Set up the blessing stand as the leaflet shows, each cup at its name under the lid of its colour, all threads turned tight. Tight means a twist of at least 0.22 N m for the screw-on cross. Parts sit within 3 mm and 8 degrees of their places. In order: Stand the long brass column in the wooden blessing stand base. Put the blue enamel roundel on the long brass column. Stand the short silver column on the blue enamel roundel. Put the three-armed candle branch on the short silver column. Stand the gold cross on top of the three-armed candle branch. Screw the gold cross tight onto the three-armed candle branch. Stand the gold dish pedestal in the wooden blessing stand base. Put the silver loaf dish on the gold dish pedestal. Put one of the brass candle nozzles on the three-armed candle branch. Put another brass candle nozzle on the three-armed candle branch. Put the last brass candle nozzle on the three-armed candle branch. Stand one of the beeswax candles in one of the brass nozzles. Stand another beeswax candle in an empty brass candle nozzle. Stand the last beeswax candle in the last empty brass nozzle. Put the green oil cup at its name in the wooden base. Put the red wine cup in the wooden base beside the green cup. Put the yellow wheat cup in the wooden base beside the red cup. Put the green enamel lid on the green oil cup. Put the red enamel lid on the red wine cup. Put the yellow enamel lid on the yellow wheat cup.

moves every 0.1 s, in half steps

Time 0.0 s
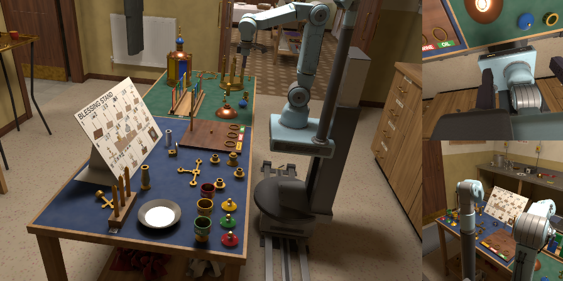C529 R545619653500600500516500599072e626551658

hold
B500503500
B500510500
B500520500
B500530500
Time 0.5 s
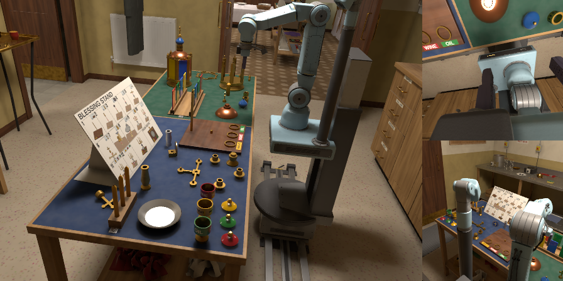C529 R544619647500600500516500599072e625551653

B500538501
B500546501
B500553501
B500558501
B500562501
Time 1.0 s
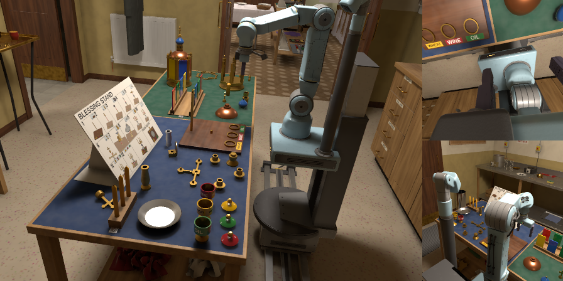C529 R540619619500600500515500599072e621551628

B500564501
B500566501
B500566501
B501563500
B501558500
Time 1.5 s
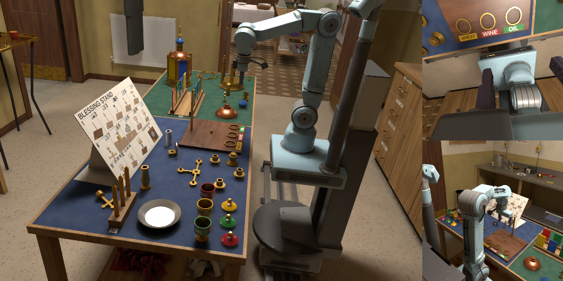C529 R535619584500600500515500599072e616551592

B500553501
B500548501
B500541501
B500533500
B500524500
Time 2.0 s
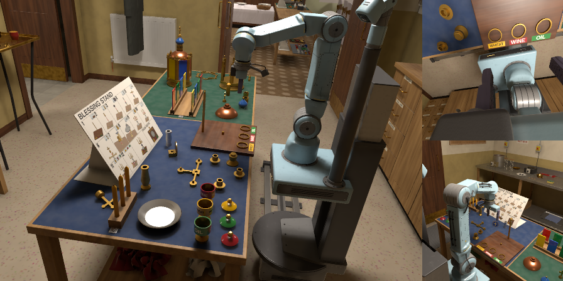C529 R532619561500600500515500599072e612551568

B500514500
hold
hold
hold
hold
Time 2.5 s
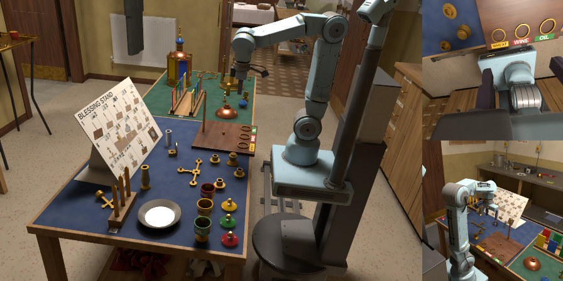C529 R532619559500600500515500599072e612551564

hold
R490486493498506500472
R475476482496512502500
R450484463492522503500
R427500447488532503500
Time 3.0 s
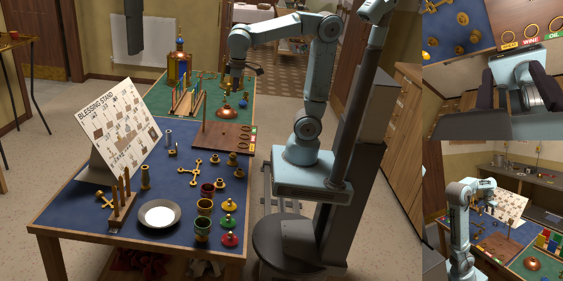C529 R524616553498600496527505596044e607551565

R410516436484542503500
R406526432480550503500
R406532430478554503500
R408536432476556500500
R414538434474556498500
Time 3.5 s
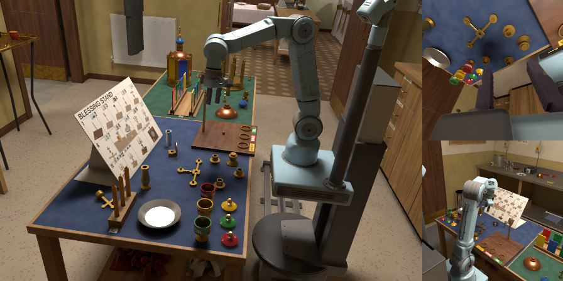C529 R499624535491597480568521570044e582555568

R416538436474554496500
R416540438472554494500
R420540441472554492500
R420540441471554490500
R418544436471552488500
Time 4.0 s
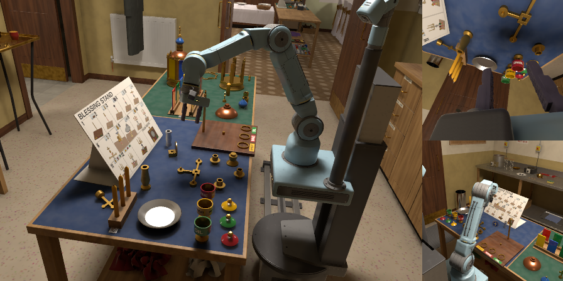C529 R477635518484591462594526522044e561564564

R418546438471550486500
R416548434469550484500
R416552436469546484500
R414556434469544484500
R420556439473538484500
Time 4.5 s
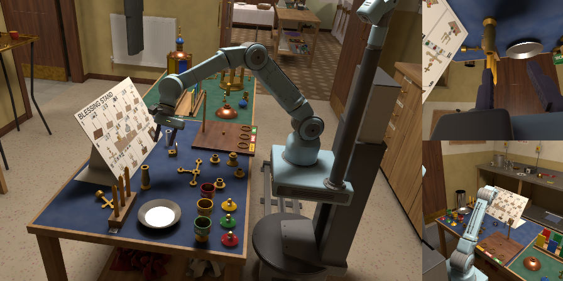C529 R454649500477581447596510474044e540580557

R434552444477532486500
R453546457483522491500
R470536472488514495500
R485518487494506498500
hold
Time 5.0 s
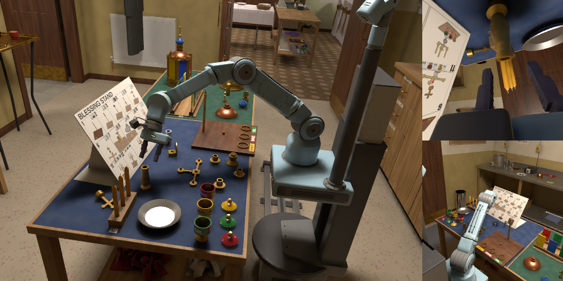C529 R445658491475577441592500460044e530593551

hold
hold
hold
R499510492
R497520484
R493530478502502500500
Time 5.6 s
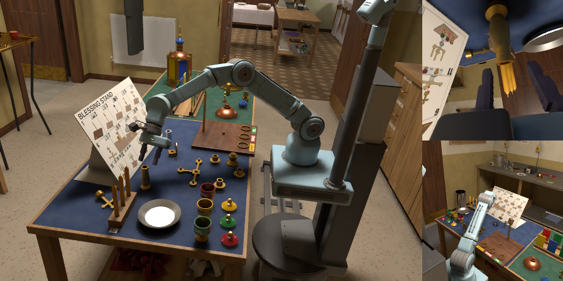C529 R444661489474577441592500460044e529594550

R493530478
R497524478
R501516484
R501508492
hold
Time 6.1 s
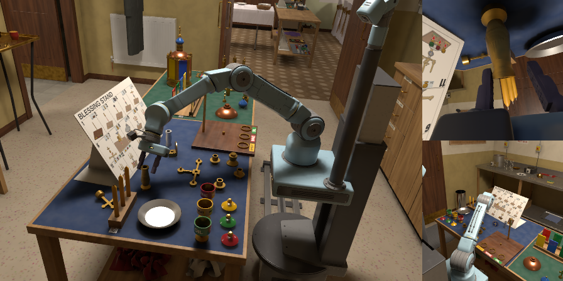C529 R444666485474577442591500459044e527598546

R500500500
hold
hold
hold
R500500500500500500474
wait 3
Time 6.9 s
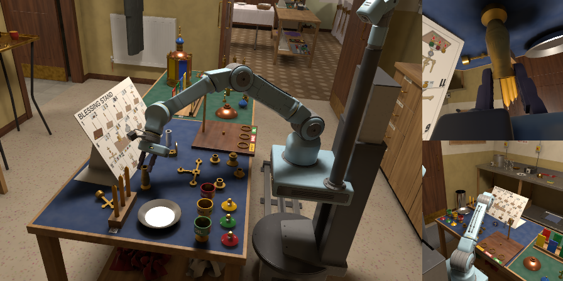C529 R444666485474577442591500459028e527598546

hold
hold
R500490502
R502472504
R509448517500498500500
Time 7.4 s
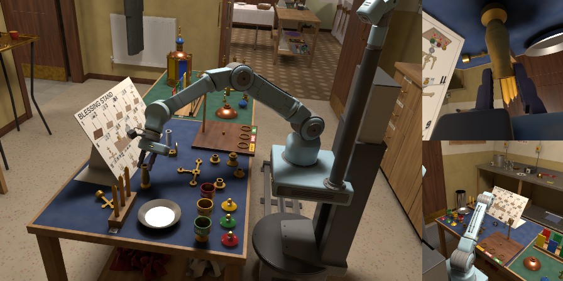C529 R444663485474577442591500459027e528597546

R519432539500496500500
R530424562500496500500
R537424577500496500500
R540430585500494500500e546440563
R544432591500494500500e550444567
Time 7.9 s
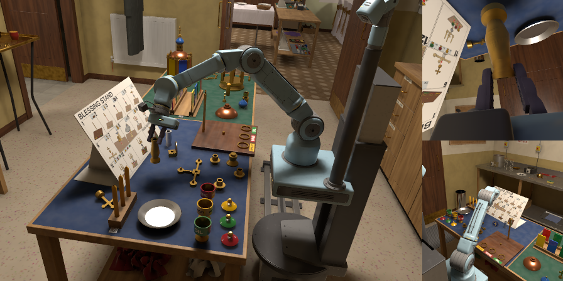C529 R452644502476577441593501463027e539581558

R546436593500494500500e552448560
R546440591500492498500
R546442595500492498500
R548444597500492500500
R548446595500492500500
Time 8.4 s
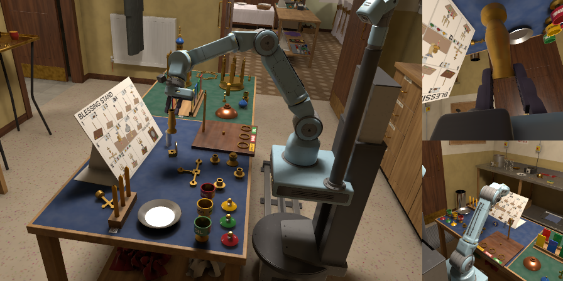C529 R465628528480577440595501469027e553569573

R546448597500492498500
R546450597500494498500
R548452597500494500500
R548454599500492500500
R547456601500492500500
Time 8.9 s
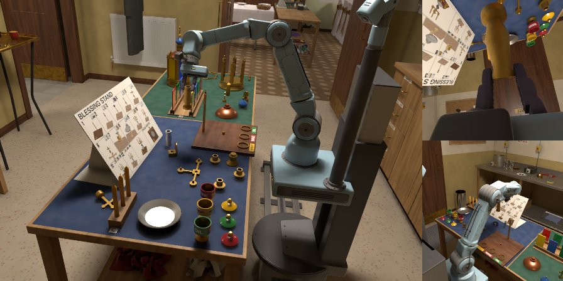C529 R478614555484577439597500475027e567562582

R549460603500494500500
R549462603500494500500
R548470599498494500500
R544480595
R537494579500496498500
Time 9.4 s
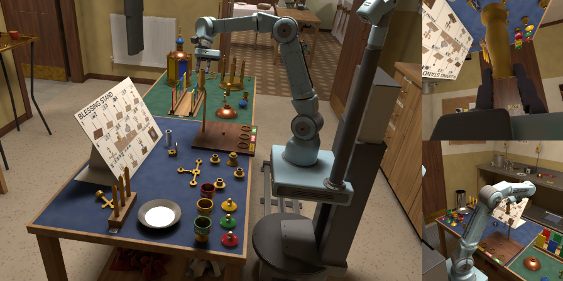C529 R491605582487577437598500480027e575560588

R526510556
R514518531500498500500
hold
hold
hold
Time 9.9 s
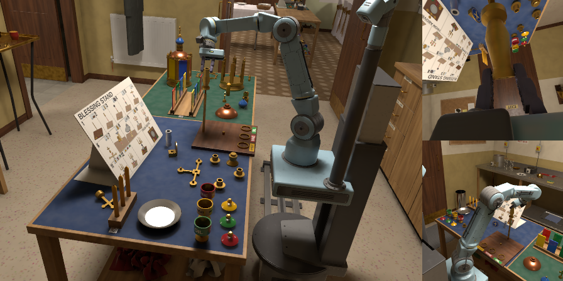C529 R495607589488577437598500482027e577560591

R500502500
R500506500502500498500
R500510498
R500510498
R502510500
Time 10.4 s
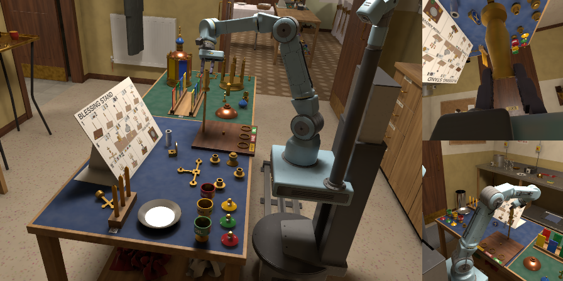C529 R495609589489578438598500482027e576560591

R502510502
R500510502
R500510500
R500510500
R500510500
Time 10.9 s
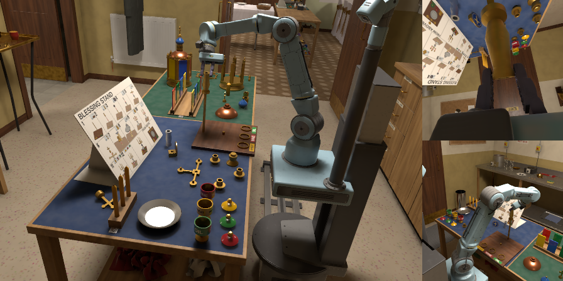C529 R495612589489578438598500482027e576560591

R500512500
R500510500e501500508
R500506500
hold
hold
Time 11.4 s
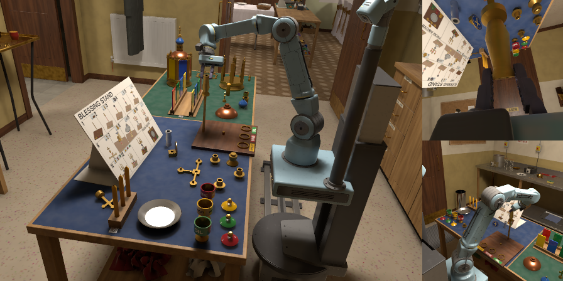C529 R495615589489578438598499482027e576560592

hold
hold
hold
R500520500
R500542500
R500562502
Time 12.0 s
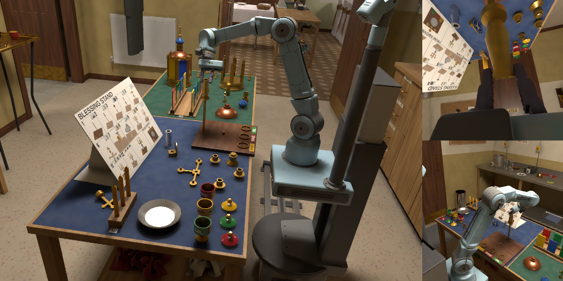C529 R495621589489578438598500482027e575560593

R500574500
R500582500
R500584500
R500584502
R500582502
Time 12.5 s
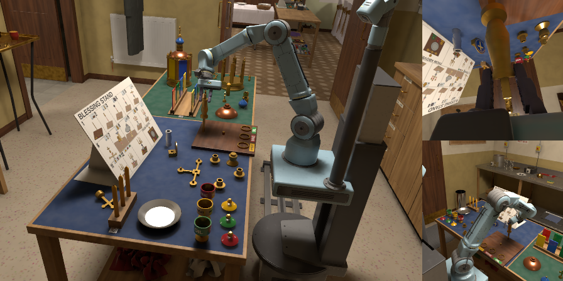C529 R495644589489578438598500482027e569564596

R502580500
R502576500
R500562500
R500546502
R500524502
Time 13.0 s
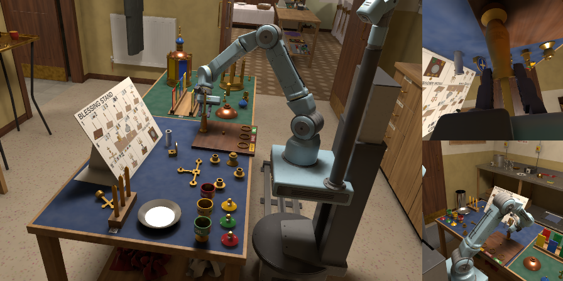C529 R495661589489578438598499482027e562570601

R500506500
hold
hold
R500500500
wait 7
R500500500500500500513
hold
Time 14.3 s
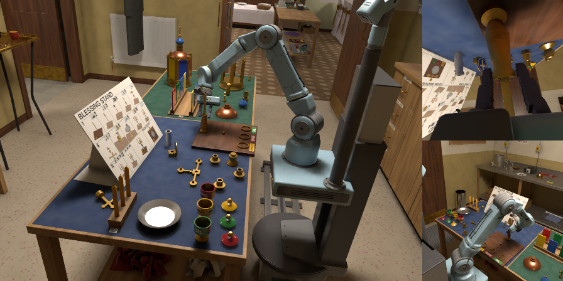C529 R495661589489578438598499482035e562570601

hold
hold
R500496504
R497484514
R498470526
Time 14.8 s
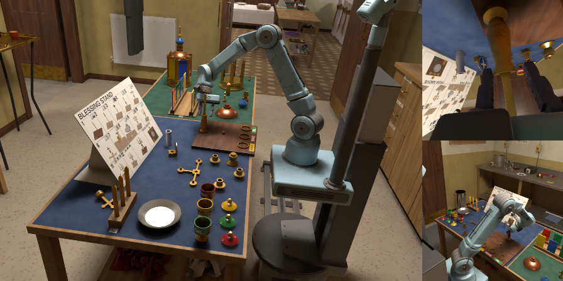C529 R495659591489578438598499482040e562570602

R502452534
R505430538
R504406534502496500500
R498388524506494500500
R480386497508492501500
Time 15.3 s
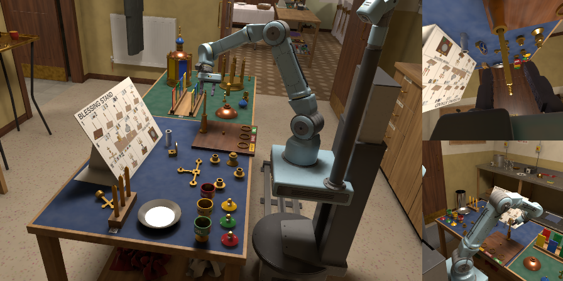C529 R495635600490580440599500484040e569565599

R462398465510488501500
R446438432512486501500
R436478410512484503500
R438526402512482501500
R448558406514482501500
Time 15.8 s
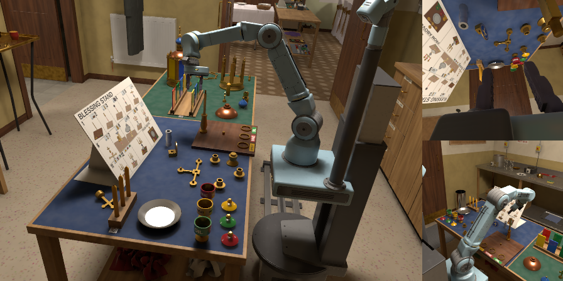C529 R480628579498586449600502499040e561567591

R458580415514484501500
R463594421512484501500
R467604428512484501500e441538480
R471604430510484501500
R474600436508486499500
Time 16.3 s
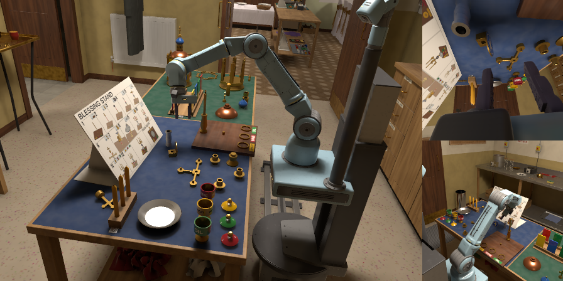C529 R470654559505591459599501515040e545576584

R479590447508490499500
R485572459506494500500
R490548473502496500500
R495524488
hold
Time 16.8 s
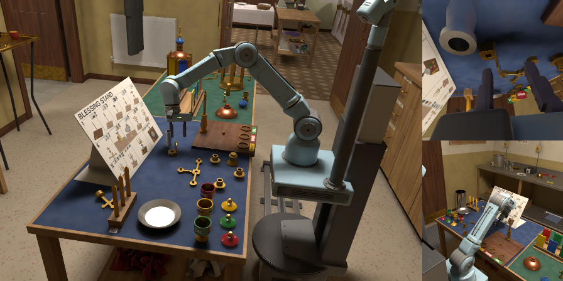C529 R467668550508592462598500520040e536584579

hold
hold
R502510496502498500479
R503522492
R503530488
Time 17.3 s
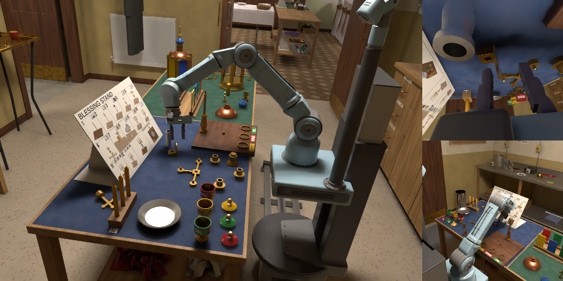C529 R468671549508592463598500520028e535585579

R505534486
R509526489
R509518493
hold
hold
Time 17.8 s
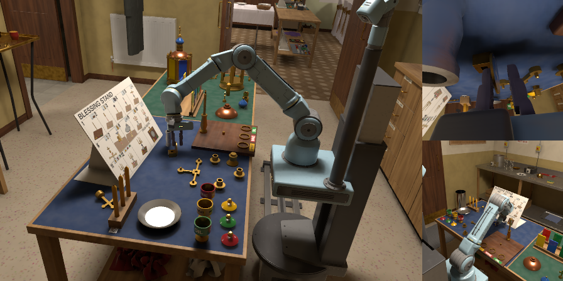C529 R469676547508592463598500520019e534586578

hold
R500500500500498500481
hold
hold
hold
hold
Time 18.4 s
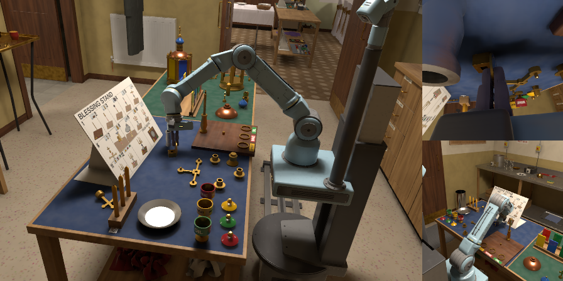C529 R469676547508592463598500521002e534586578

hold
R502498502
R506482504
R509462511500502500500
R521438523500506500500
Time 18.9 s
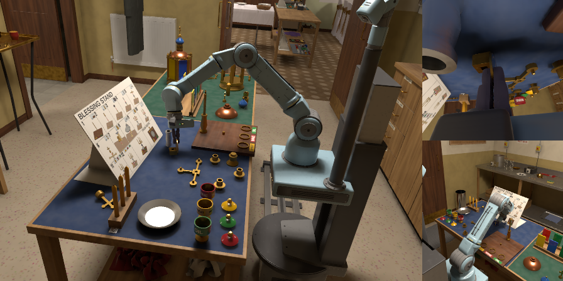C529 R470672548508593463598500521002e536584578

R534422538500510500500
R543410549500514500500
R544406555500516500500
R544404559500516500500
R546404563500518500500
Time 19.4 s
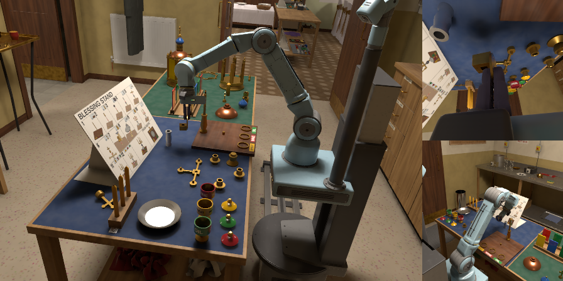C529 R481648562503593462600500508002e555569581

R548408565500520500500
R550410567500520500500
R548414567500520500500
R547420571500518500500
R551428576498516500500
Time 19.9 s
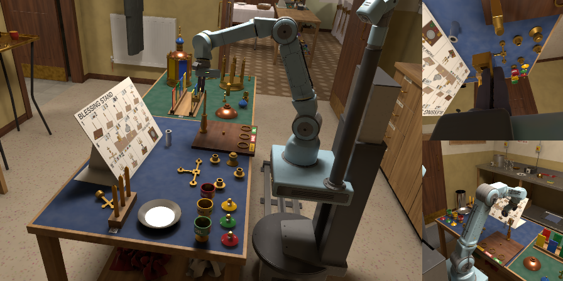C529 R494624580495593462599501489002e575558582

R545448571498512500500
R534474558500510500500
R525496544
R513506523500502498500
R503502508
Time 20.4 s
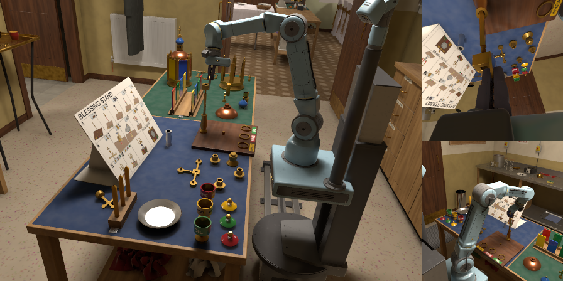C529 R503618594493592462598500482002e582556583

hold
hold
R500500500
R500504500496502502500
R500508500492502501500
R500510502
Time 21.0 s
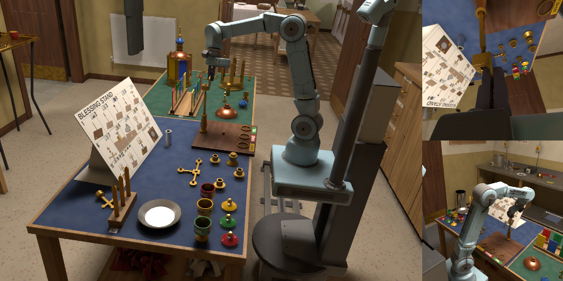C529 R503619594492591460598500481002e581556583

R500510502
R500510500
R500510500
R500510500
R500510500
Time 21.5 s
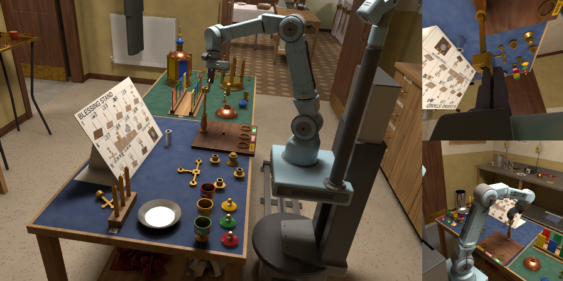C529 R503622594492591459598500481002e581557584

R500510500
R502510500
R502510500
R500508500
hold
